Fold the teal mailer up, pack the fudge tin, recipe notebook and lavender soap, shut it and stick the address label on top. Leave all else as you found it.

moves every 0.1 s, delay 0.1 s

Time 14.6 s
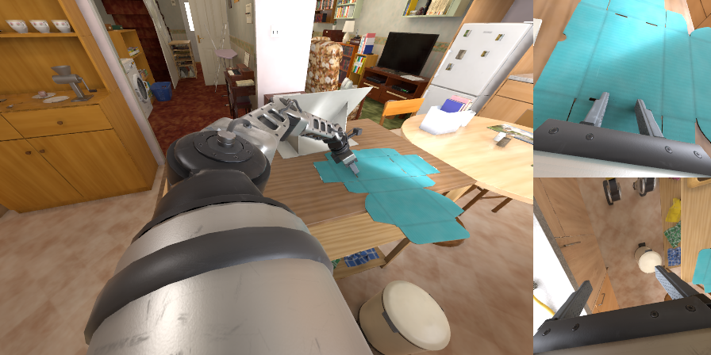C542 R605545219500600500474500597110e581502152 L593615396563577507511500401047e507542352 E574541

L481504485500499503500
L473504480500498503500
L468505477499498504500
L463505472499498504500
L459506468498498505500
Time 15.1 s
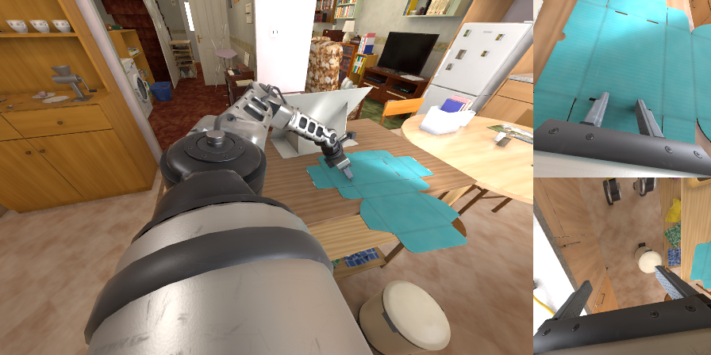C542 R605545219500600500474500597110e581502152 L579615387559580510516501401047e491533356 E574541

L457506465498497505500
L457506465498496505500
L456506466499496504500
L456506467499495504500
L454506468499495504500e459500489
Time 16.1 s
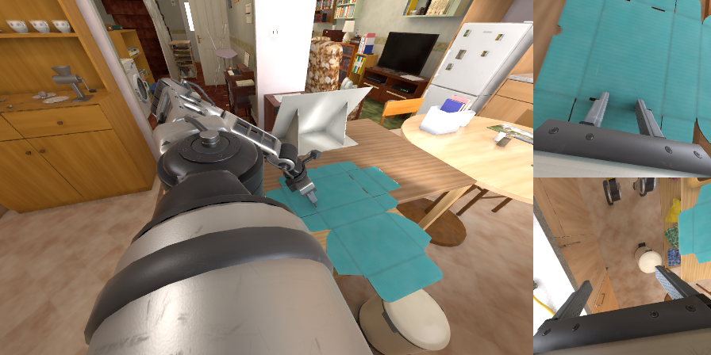C542 R605545219500600500474500597110e581502152 L534616355546587515531500405047e447530345 E574541

L449506477497498506500
L449506479497498506500e467491472
L452506482498498505500e472487473
L457506485498498506500e480485478
L463506487498499506500e486485482
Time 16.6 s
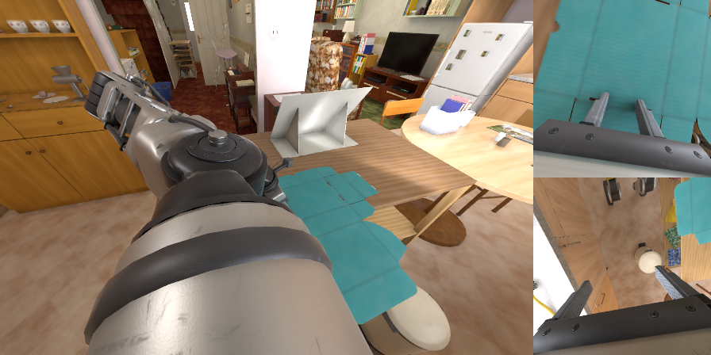C542 R605545219500600500474500597110e581502152 L511615346541590515534500406047e430523331 E574541

L468506490498499505500e490487485
L472506491498500504500e491487487
L475506493498500504500e494489490
L483506495e498495495
L491506498e501498501
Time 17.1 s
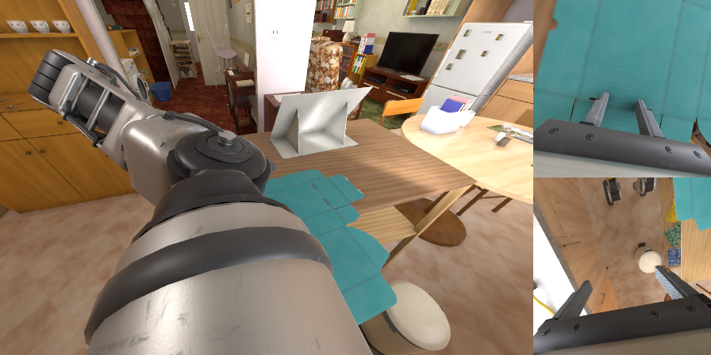C542 R605545219500600500474500597110e581502152 L499615342537592513534500406047e426517324 E574541

hold
hold
hold
L496499499499499502510
L496492499
L499486500
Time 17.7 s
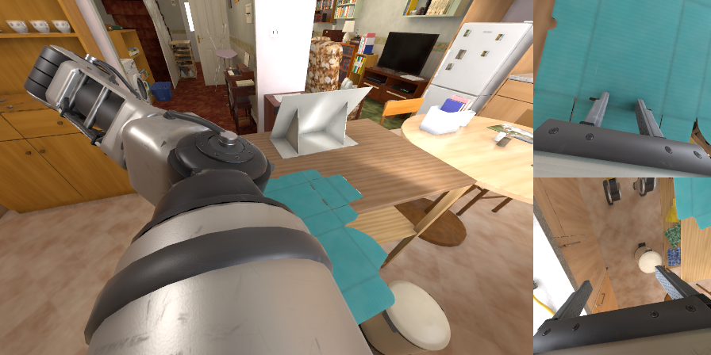C542 R605545219500600500474500597110e581502152 L498615341535593513535500406057e426514323 E574541

L504484501
L523485508
L543486516
L553487520
L554487520
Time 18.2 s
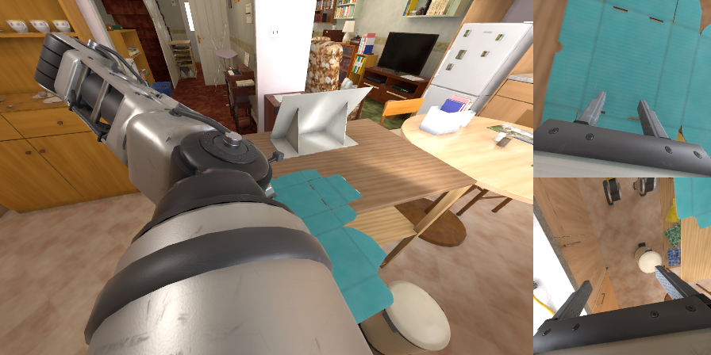C542 R605545219500600500474500597110e581502152 L510607346535593512535500406057e433516333 E574541

L554486518
L555486516
L556485511501499499500
L556484504502498498500
L556482493502496497500
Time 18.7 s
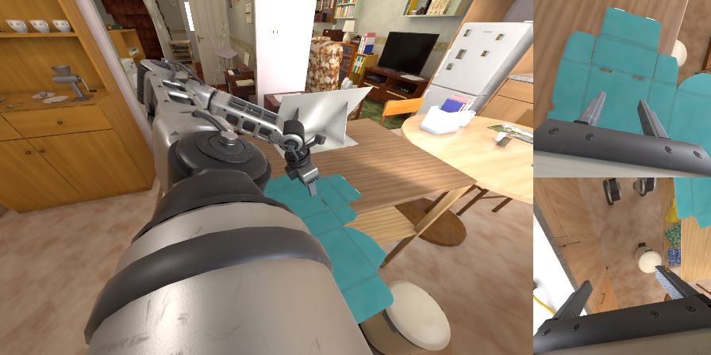C542 R605545219500600500474500597110e580502152 L540599353535593513536500407057e455525349 E574541

L556481484503495496500
L554481476503494495500
L552481472503494494500
L550481469503494494500
L550481468503493495500e560506503
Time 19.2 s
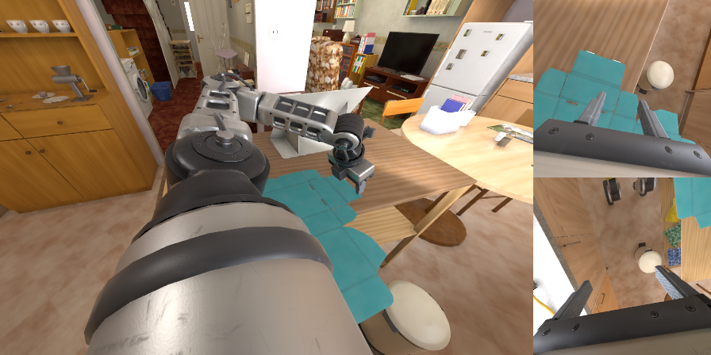C542 R605545219500600500474500597110e581502152 L569589342541589521545501410057e483533356 E574541

L550481467503493495500
L550480467504494494500
L550481467503494494500
L550481467503493495500
L549481467503493495500
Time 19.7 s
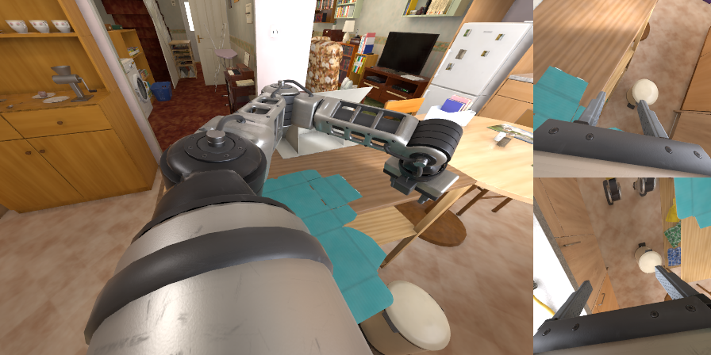C542 R605545219500600500474500597110e581502152 L596579324546583532556501417057e517534349 E574541

L546482469503495495500e550495472
L529488481502497496500e530495481
Le509497494
hold
hold
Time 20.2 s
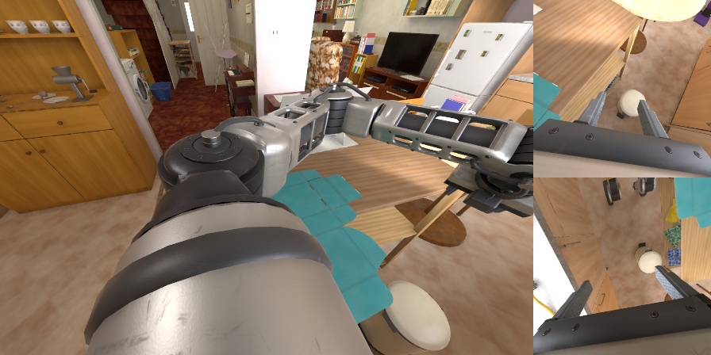C542 R605545219500600500474500597110e580502152 L611572314548579538562500421057e531532341 E574541

hold
hold
B499500500
L500500500 B492500500
B479500500
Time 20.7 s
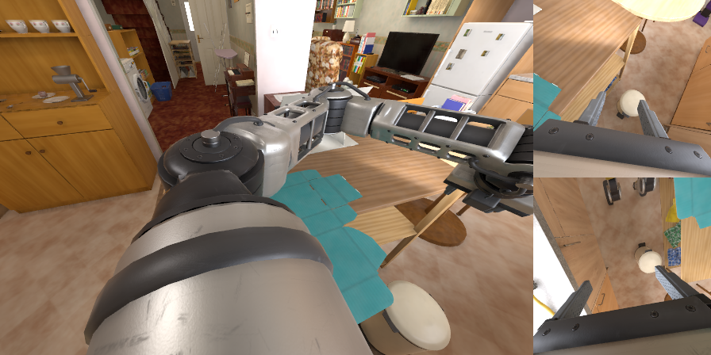C542 R604545219500600500474500597110e580502152 L611573314549579538561500421057e530532341 E574541

B465500500
B453500500
B444500500
B440500500
B441500501
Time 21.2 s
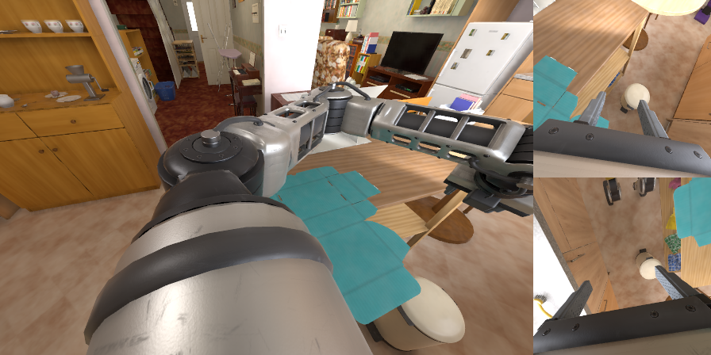C542 R605545219500600500474500597110e581502152 L611572314549579538561500421057e531532341 E574541

B446500501
B454500500
B465500500
B479500500
B492500499
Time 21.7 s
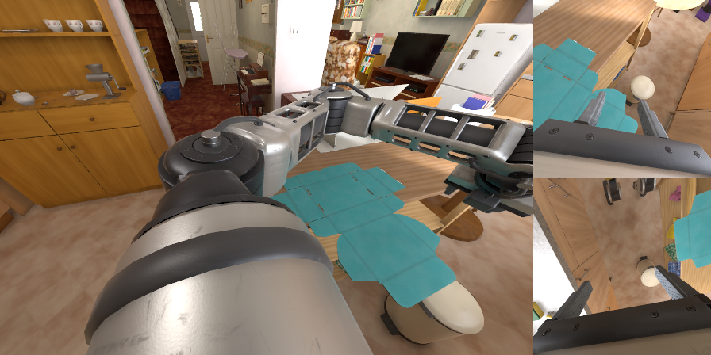C542 R605545219501600500474500597110e581502152 L612572313549579538561500421057e532532341 E575541

B498500495
B496500489
B490500482
B484500476
L500499499 B480501469
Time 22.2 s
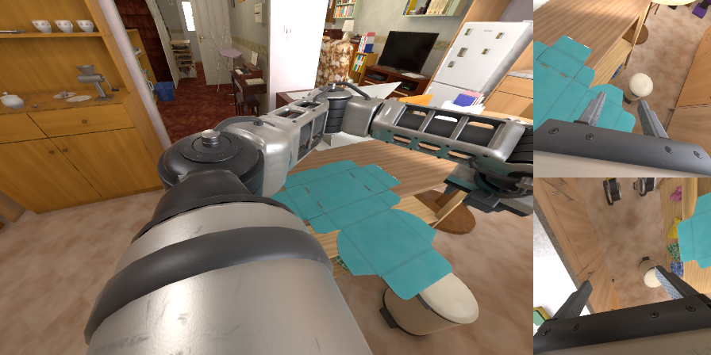C542 R605545219500600500474500597110e580502152 L611572314549579538561500421057e531532341 E574541

R500500499 L501500499 B477501462
B474501456
B470501451
B467501445
L499499499 B464502440
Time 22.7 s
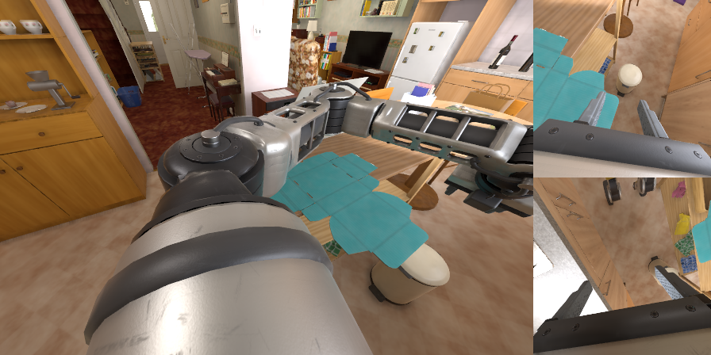C542 R605545219500600500474500597110e580502152 L612572313549579538561500421057e531532341 E574541

B462503435
L500500499 B460503431
R499500500 L500500500 B457503427
R499500499 B455503424
B453503421
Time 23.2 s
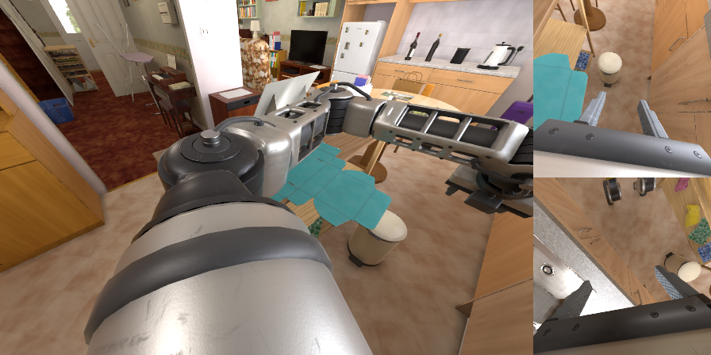C542 R604545219500600500474500597110e580502152 L612572313549579538561500421057e531532341 E574541

B452503419
L500500500 B451504417
B451504416
B451504416
B450504416
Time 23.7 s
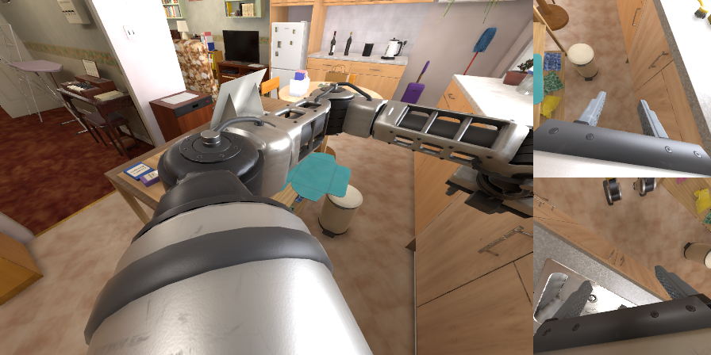C542 R604545218500600500474500597110e580502151 L612572313549579538561500421057e532532341 E574541

B450504416
B451504417
B453504419
B454503422
B456503424
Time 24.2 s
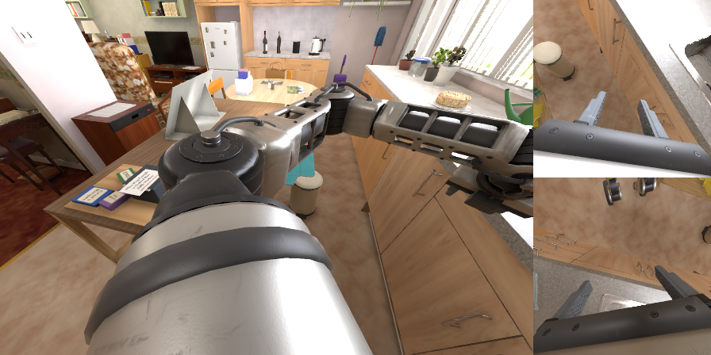C542 R604545218500600500474500597110e580502151 L612572313549579538561500421057e531532341 E574541

B457503427
B459503431
B462502436
B465502441
R501500501 L500500501 B468501446
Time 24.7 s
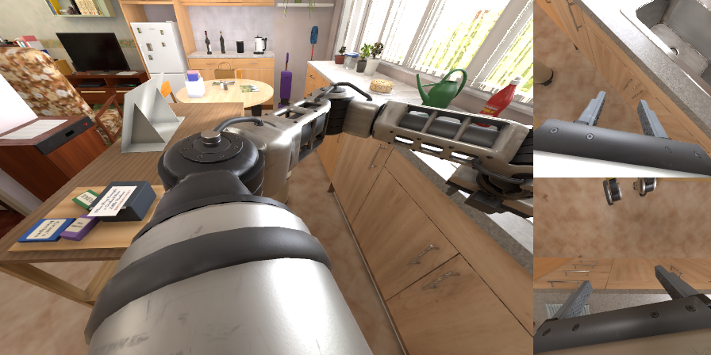C542 R604545218500600500474500597110e580502151 L612572313549579538561500421057e532532341 E574541

B471501451
B475501456
B478501463
L500501501 B482501470
B486500476
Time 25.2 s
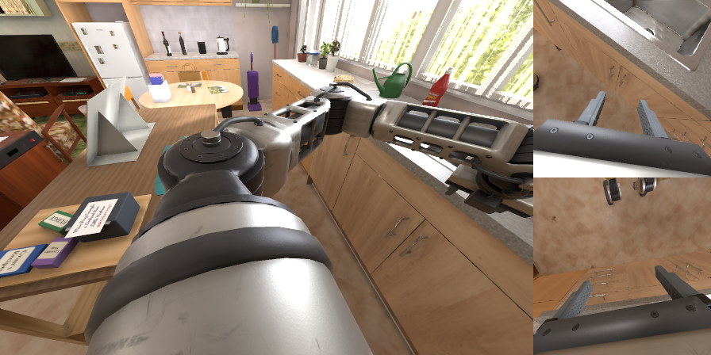C542 R605545219500600500474500597110e581502152 L612572313549579538561500421057e531532341 E574541

B490500482
R501501501 L500501501 B494500489
B496500496
L500500501 B490500502
B476500506
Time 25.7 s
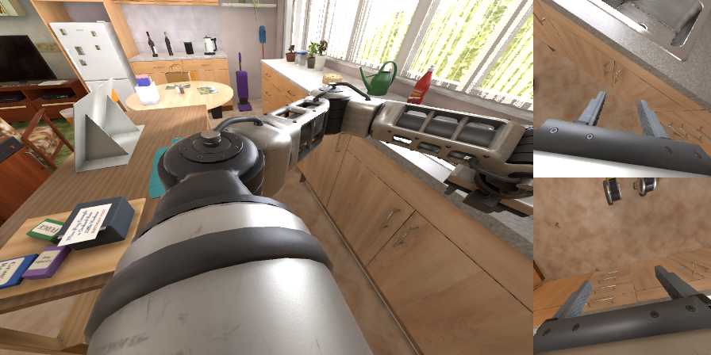C542 R604545219500600500474500597110e580502152 L611573313548579538561500421057e530532341 E574541

B461500509
B450499510
R498498500 B444499511
B445499512
B451500511
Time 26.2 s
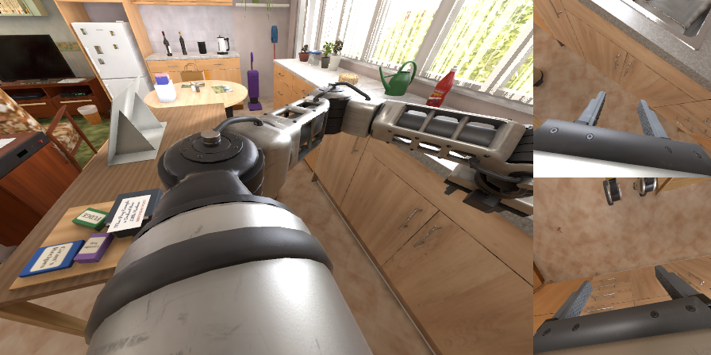C542 R605545219500600500474500597110e581502152 L611572313549579538561500421057e531532341 E574541

B462500508
B477500505
hold
B500500505
B502500513
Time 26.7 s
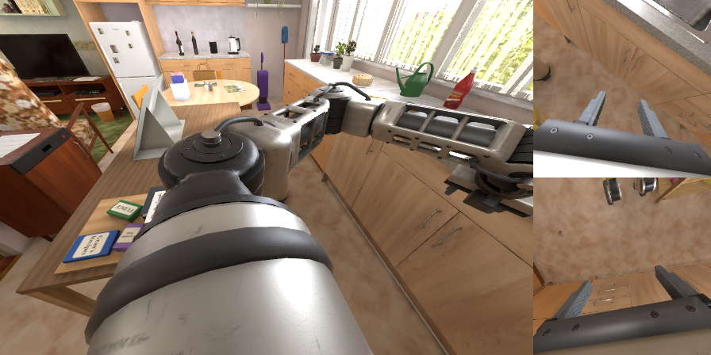C542 R604545219500600500474500597110e580502152 L611572313549579538561500421057e531532341 E574541

B500500523
B500500531
R500500501 L499500501 B499500539
B499500547
B500500554
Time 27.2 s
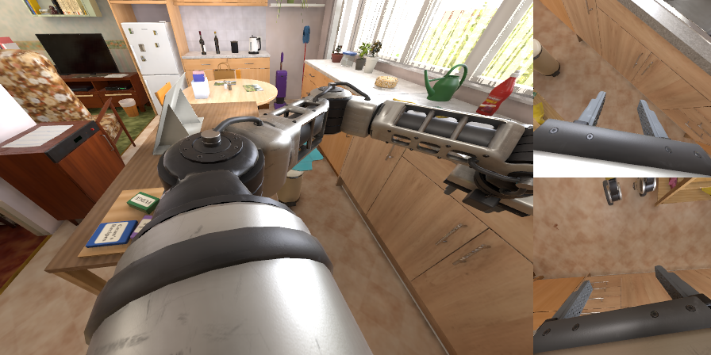C542 R604545219500600500474500597110e580502152 L611572314549579538561500421057e531532341 E574541

L499500501 B500500559
B500500565
R500500501 B500500570
B500500575
B500500578
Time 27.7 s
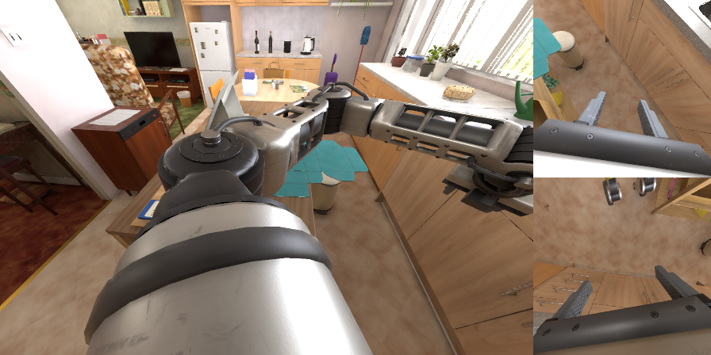C542 R605545219500600500474500597110e581502152 L611572314549579538561500421057e530532341 E574541

L500500500500499500500 B500500580
B500500581
B500500582
B500500582
B500500581
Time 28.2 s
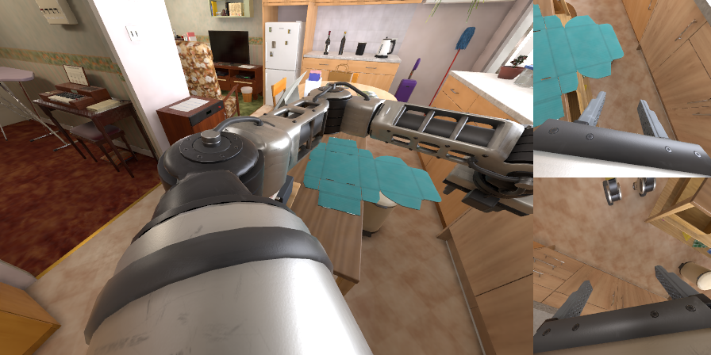C542 R605545219500600500474500597110e581502152 L611572314548579538562500421057e531533341 E574541

B500500579
B500500576
B500500572
B500500567
B500500561
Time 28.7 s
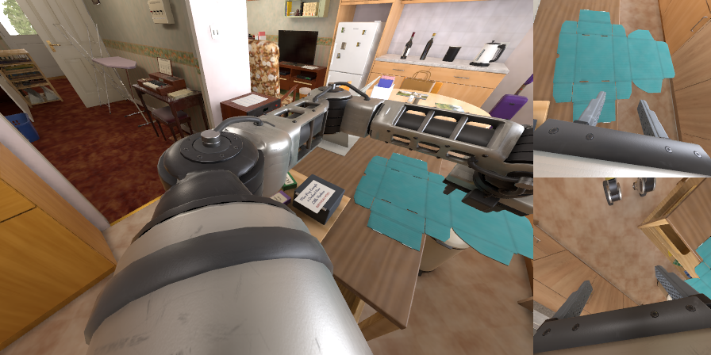C542 R605545219500600500474500597110e581502152 L611572314549579538562500421057e531532341 E574541

B500500555
B500500548
R500500499 B500500541
B500500533
L501500499 B500500525
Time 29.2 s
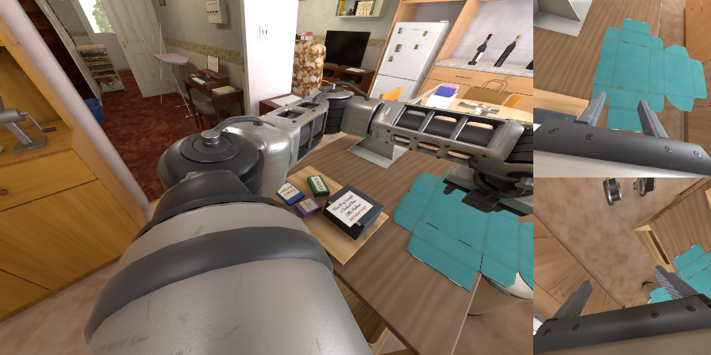C542 R605545219500600500474500597110e581502152 L611572314549579538562500421057e531533341 E574541

B500500517
R500500499 L501500499500501500500 B500500508
hold
R500500499
hold
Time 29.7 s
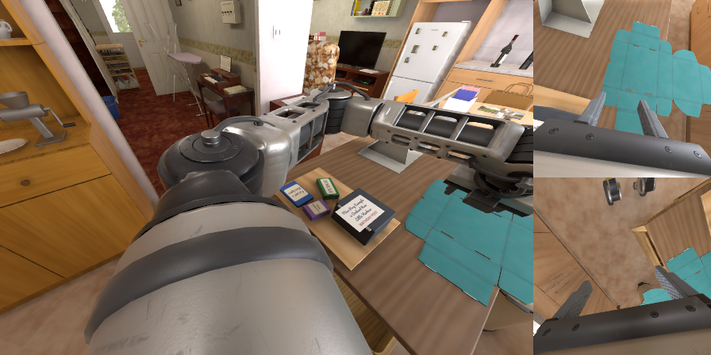C542 R605545219500600500474500597110e581502152 L611572314549579537561500421057e531533341 E574541

L500500500
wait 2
E496500
E479503
E449508
E415514
E386519
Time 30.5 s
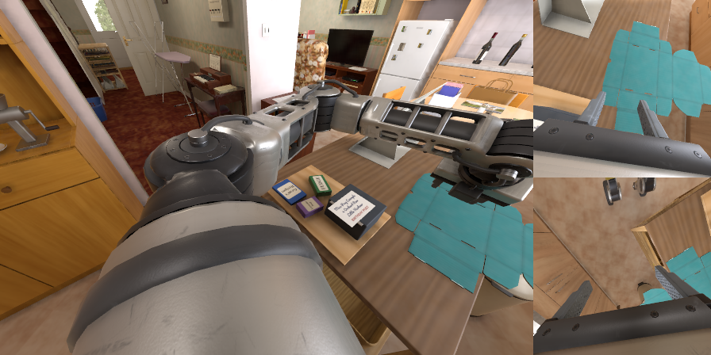C543 R605545232500600500463500593110e589502163 L600572327544579543570500429057e517532344 E568542

E368522
E364522
E375520
E400516
E435511
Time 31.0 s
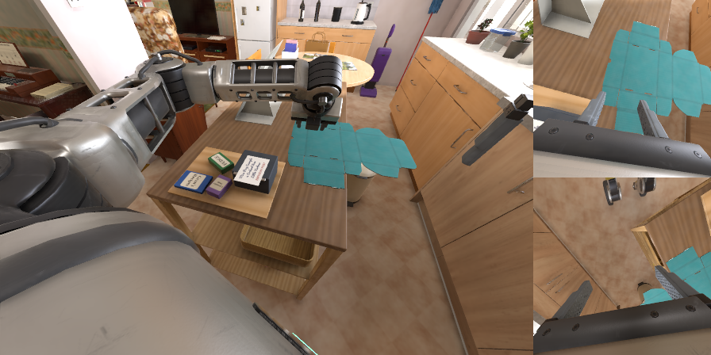C549 R578542300500600500413500549110e610500236 L515570371507579561599500489057e439530332 E529549

hold
hold
hold
hold
hold
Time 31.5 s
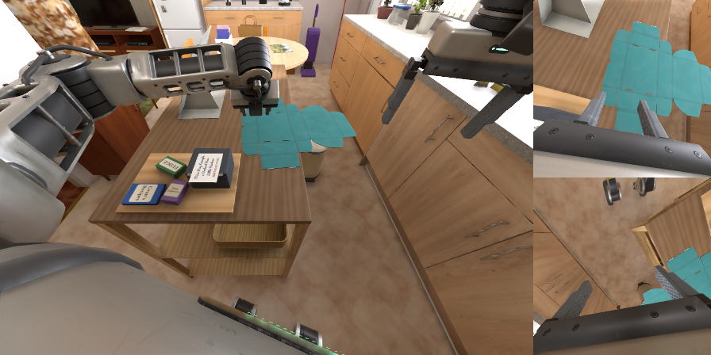C551 R565542313500600500406500533110e607499255 L491569372497579562600500506057e423529321 E519550

hold
R514519500502511507460 L505509506499500500521
R528539500505521514460 L510518512498500500500
R536548500505525517460 L514523514497500500500
R534546501504525518460 L513522514497500500500
R533545501503525518460 L510521515498499500500
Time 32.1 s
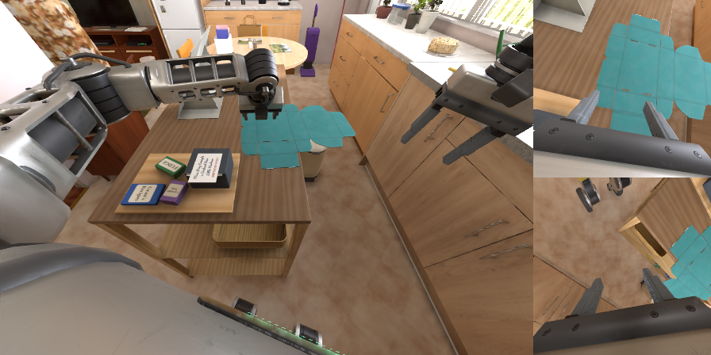C551 R578560313478597510425477562040e619513241 L496578378497581558600500506078e429533323 E519550

R534545500502525519460 L511521515498499500500
R534545500500524520500e511525470 L512522514497500499500
R534544500498523521500e507521478 L512522514
R534544501497522521500 L511522514498500500500
R534544500496521521500 L512521514497500500500
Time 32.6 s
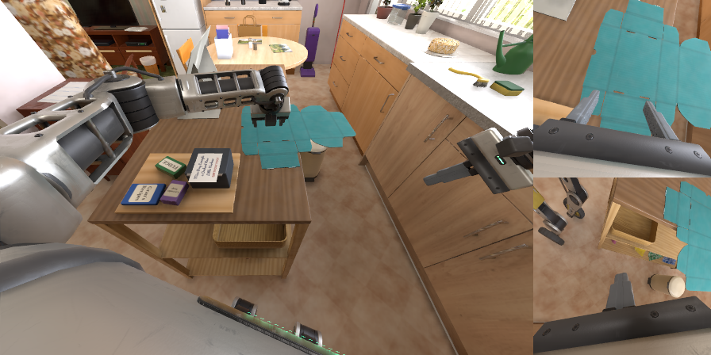C551 R597584313452584525472458586000e624527228 L502590386496584555600500507078e440538324 E519550

R534544500495520522500 L513521514
R534542500494519522500 L512520514498500500500
R529537501494516520500 L510518512498500500500
R525531501495513517500 L508515510498499499500
R521526500495511515500 L507513509
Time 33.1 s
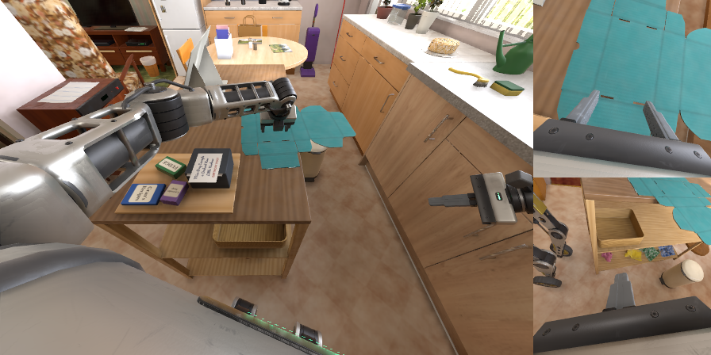C551 R613605313432564536517466592000e621542233 L508600392496586550600500507078e452542323 E519550

R514516500497507509500 L504508506499500500500
L502503502
hold
R500500500
hold
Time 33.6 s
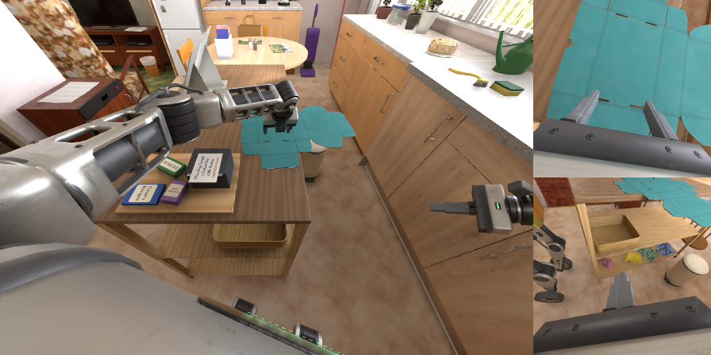C551 R617610313430559539525470592000e619547237 L510602394496587550600500507078e455543323 E519550

hold
L499512500
L499523501
L500523501
L500515500
L500511499
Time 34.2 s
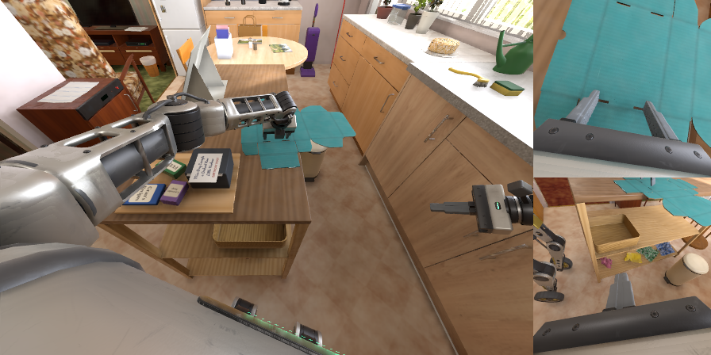C551 R617610313430560539525470592000e619547237 L509611394496587549600500507078e458547321 E519550

L500510500
L500507500
hold
hold
L500505499499500500462
hold
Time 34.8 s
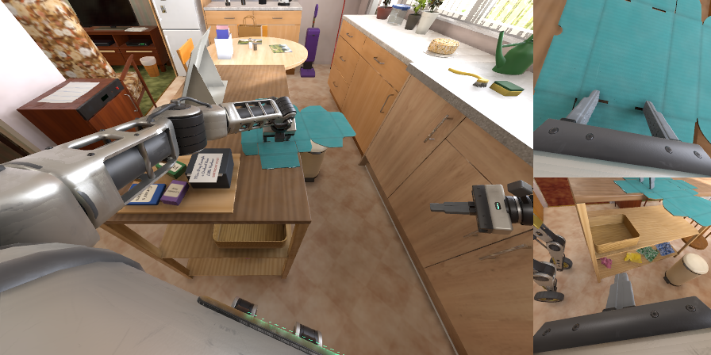C551 R617609313430560539525469592000e619547237 L509612394496586550600500507078e458548321 E519550

hold
L499505500
hold
hold
L499505500500499500504
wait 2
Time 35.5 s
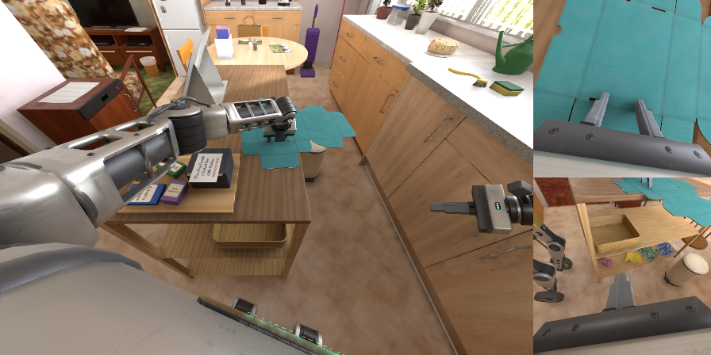C551 R617609313430560539525469592000e619547237 L510612394496586551600500507047e458548321 E519550

L499504500499500500500
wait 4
L507504497503498500500
L515503492506496501500
L523503482503495501500
L524504473498496500500
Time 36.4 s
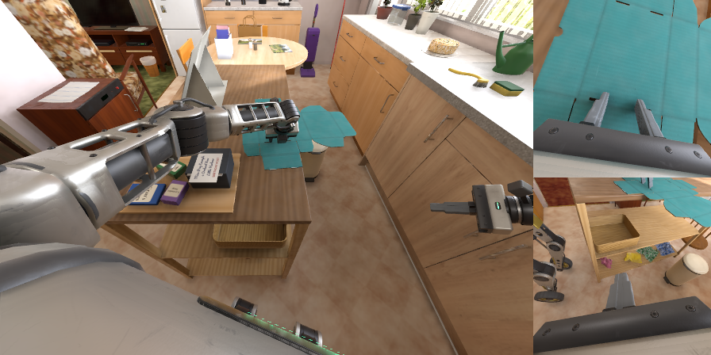C551 R617609313430560539525470592000e619547237 L513612392493583555599500512047e462548320 E519550

L517504461495498499500
L509504453495499499500
L503504450496499499500
L501504451498499500500
L499504454499499501490
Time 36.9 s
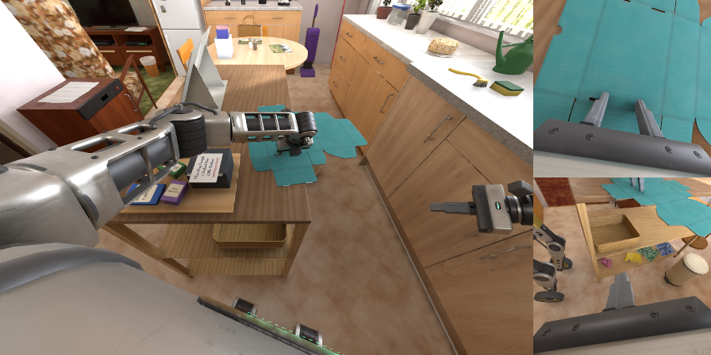C551 R617609313430560539525470592000e619547237 L519612371493586550599499515047e456550321 E519550

L498504458499501501500
L496504462498504500500e485501501
L494504466498507500500
L492504468498508500504
L492504470498507500500
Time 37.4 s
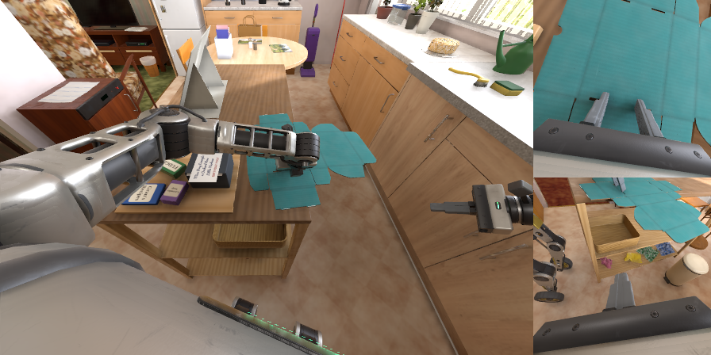C551 R617609313430560539525470592000e619546237 L518612351496586551600500508047e448550321 E519550

L493504471499506501500
L496504471499504500500
L497504471497502500500
L498504471497502500500
L498504472
